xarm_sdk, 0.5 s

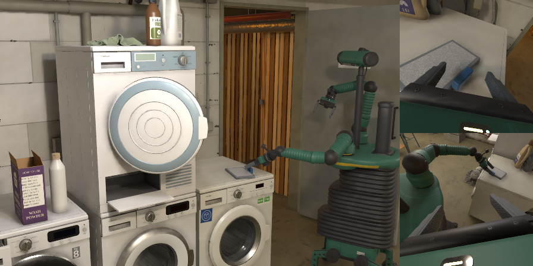R 306 -86 356, 6 80 -59, 95 14 28, 110. L 592 503 54, 84 -15 -52, -18 -98 -1, 95. Base. Camera -642 3069 851, 53 -83 -20, -84 -54 0
right.set_servo_cartesian([306.3, -86.0, 356.4, 154.3, -48.9, 118.4])
right.set_gripper_position(850)
left.set_servo_cartesian([592.3, 503.2, 53.9, -178.7, -58.6, -11.5])
left.set_gripper_position(733)
base.move(0.0, 0.0, 0.0)

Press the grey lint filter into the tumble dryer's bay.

right.set_servo_cartesian([306.3, -86.2, 356.3, 154.2, -49.0, 118.4])
left.set_servo_cartesian([589.2, 499.2, 54.7, -178.7, -63.8, 8.3])
base.move(0.0, 0.1, 0.0)
